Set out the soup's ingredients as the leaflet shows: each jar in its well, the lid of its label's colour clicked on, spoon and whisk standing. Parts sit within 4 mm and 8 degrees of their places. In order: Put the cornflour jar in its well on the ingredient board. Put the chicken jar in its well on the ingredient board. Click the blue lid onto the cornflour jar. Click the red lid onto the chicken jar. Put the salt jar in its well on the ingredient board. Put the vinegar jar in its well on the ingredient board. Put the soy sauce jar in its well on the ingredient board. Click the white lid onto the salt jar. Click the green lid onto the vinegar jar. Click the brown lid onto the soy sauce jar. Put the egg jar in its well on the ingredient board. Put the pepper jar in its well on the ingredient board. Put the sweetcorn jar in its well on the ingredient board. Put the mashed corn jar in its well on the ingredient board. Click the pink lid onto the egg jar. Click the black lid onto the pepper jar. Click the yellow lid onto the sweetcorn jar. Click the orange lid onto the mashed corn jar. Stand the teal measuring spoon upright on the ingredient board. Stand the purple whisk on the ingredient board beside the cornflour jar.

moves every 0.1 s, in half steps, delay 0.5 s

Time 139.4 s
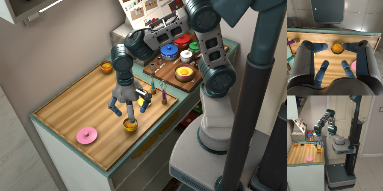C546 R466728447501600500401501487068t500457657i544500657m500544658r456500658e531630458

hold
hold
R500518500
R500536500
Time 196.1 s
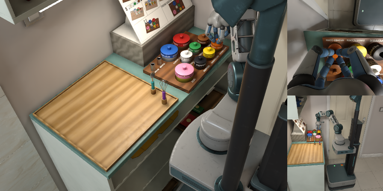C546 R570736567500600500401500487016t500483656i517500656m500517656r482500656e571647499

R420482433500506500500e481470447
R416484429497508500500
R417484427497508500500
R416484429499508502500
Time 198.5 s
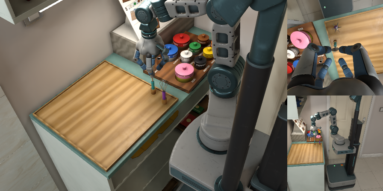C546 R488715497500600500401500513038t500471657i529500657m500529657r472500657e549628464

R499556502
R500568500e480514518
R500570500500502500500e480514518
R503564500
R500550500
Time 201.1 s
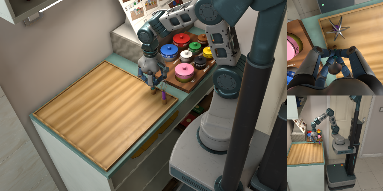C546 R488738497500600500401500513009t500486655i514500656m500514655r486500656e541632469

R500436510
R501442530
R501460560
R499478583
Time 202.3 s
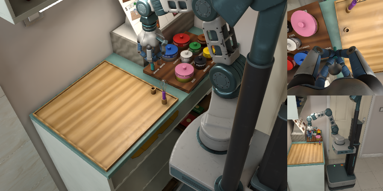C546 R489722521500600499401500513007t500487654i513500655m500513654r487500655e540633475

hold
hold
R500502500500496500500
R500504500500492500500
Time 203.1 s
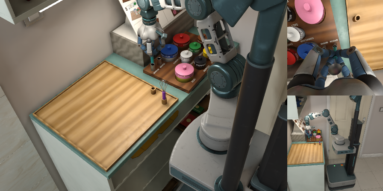C546 R489724533500600500401500513007t500487654i513500655m500513654r487500655e536636483

R498524499
R501528498
R501530498
R501530498
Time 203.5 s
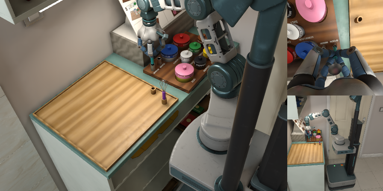C546 R488726533500600500400500507007t500487654i513500655m500513654r487500655e535637483

R500524500
R500518500t500519488i467500474r533500474
hold
hold
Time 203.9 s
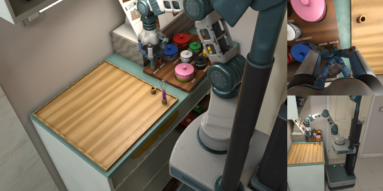C546 R488730533500600500400500506007t500487654i513500655m500513654r487500655e534637484

hold
Rt500510495i482500489m500483490r518500489
R500502500t500500501i500500501m500500501r500500501
Rt500498500i502500500m500502500r498500500
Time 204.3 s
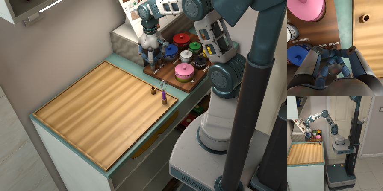C546 R489735533500600500400500506007t500487654i513500655m500513654r487500655e533639486

R500498500t500496500i504500500m500504500r496500500
R501478498t500489500i511500500m500510500r489500500
R500452500t500487501i513500501m500513501r486500501
R500424500t500491502m500510502r490500502
R498408499i505500501m500506502e518488481
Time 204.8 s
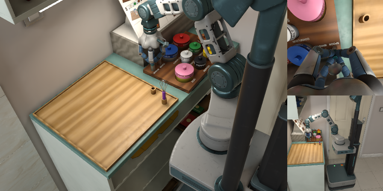C546 R489735533500600500400500506009t500486655i514500655m500513655r486500655e533639485

R500400493t500499501i502500501r498500501
R504406481500500500500
R509430457502498501500m500501500
R515458432502496504500
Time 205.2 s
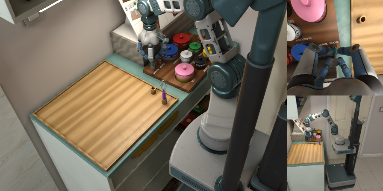C546 R489728533500600500400500506032t500474656i525500656m500525656r475500656e534637484

R520482411504494505500
R523496400504494505500
R523502396504494505500
R523504396505494506500
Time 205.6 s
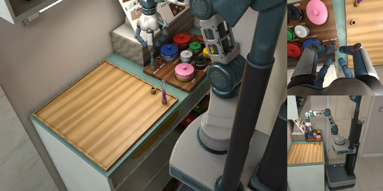C546 R489709530499600500400499506037t500472657i529500657m500528657r472500658e539634479

R523504396504492508500
R522506398503492507500
R522508405502494504500
R519514420500496503500
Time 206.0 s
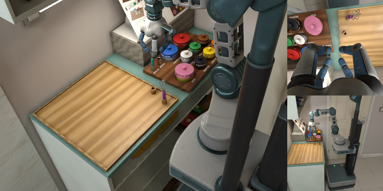C546 R493705511495600504400495502038t500472657i529500657m500529657r472500658e550629466

R510526448
R503534475
R500524493
hold
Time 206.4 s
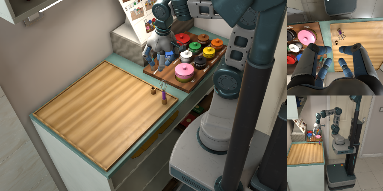C546 R498706490490599508401490496038t500472657i529500657m500529657r472500658e567628455

hold
hold
hold
R500520500
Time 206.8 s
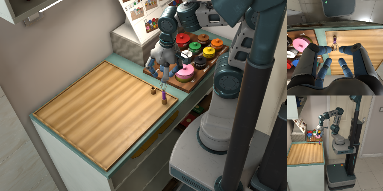C546 R500712480489599508401489495038t500472657i529500657m500529657r472500658e574630454

R498544499
R497564500
R499576502
R500578500
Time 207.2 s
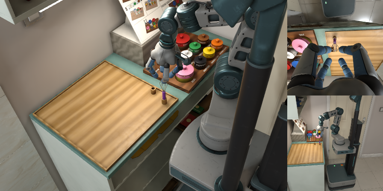C546 R500712480489599508401489495038t500472657i529500657m500529657r472500658e574630454

R500574500
R501558498e463498503
R501540498e474502498
R504520498
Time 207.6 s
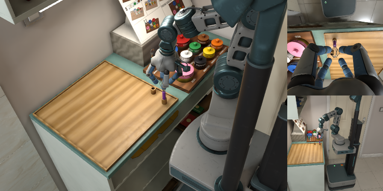C546 R500720480489599508401490495038t500472657i529500657m500529657r472500658e571629455

R497506500
hold
hold
hold
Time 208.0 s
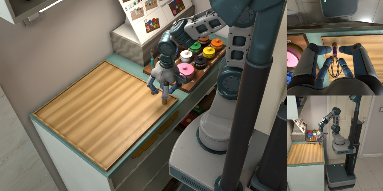C546 R499735481489599507401490495038t500472657i529500657m500529657r472500658e562628457

Rt500511500i488500500m500489500r512500500
hold
Rt500512500i488500500m500488500r513500500
Rt500503499i495500498m500495498r506500498
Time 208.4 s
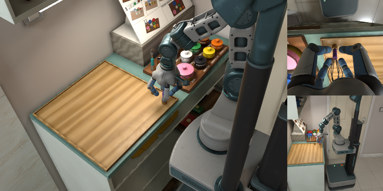C546 R500738480489599508401489495038t500472657i529500657m500529657r472500658e561628457

Rt500511494i482500490m500482491r518500490
Rt500502499i495500498m500496498r505500498
Rt500511495i482500491m500483492r518500491
Rt500520489i469500480m500471481r531500480
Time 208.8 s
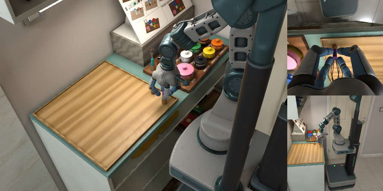C546 R500738480489599508401489495023t500480657i521500658m500522658r479500658e561628457

Rt500525484i462500471m500464472r537500471
Rt500523485i463500472m500465473
Ri464500473m500466474r535500473
Rt500522486i465500474
R499486502t500521486m500467475r534500474
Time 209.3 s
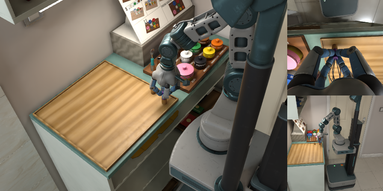C546 R500738480489599508401489495010t500486656i515500656m500514656r486500656e561628457

R499460502
R499438504
R500426510
R498432533
R496450566
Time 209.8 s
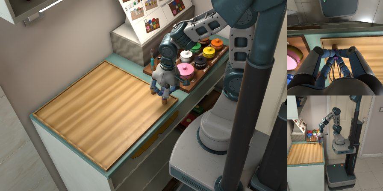C546 R500738480489599508401489495007t500487655i514500656m500513656r488500656e561628457

R495468595
R496476608
R495476610
R495474610
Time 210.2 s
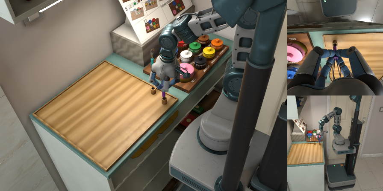C546 R500727481489599508401489495007t500487655i514500656m500513656r488500656e567628455

R495476610
R496476611
R495480610
R494486607
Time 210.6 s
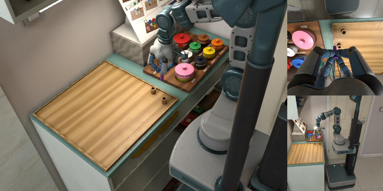C546 R499718499489599507401489495007t500487655i514500656m500513656r488500656e563628458

R496508588e473526557
R497540562
R498558533
R498560513
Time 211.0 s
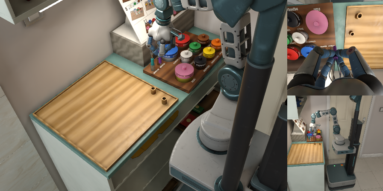C546 R498713522489599507401489495007t500487655i514500656m500513656r488500656e554630468

R497546500
hold
R501504498
hold
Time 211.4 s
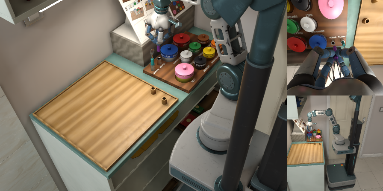C546 R497715541489599507401489495007t500487655i514500656m500513656r488500656e548635481

Rt500521487i464500473
R498500499
R498502499500496500500
R497504498500492500500
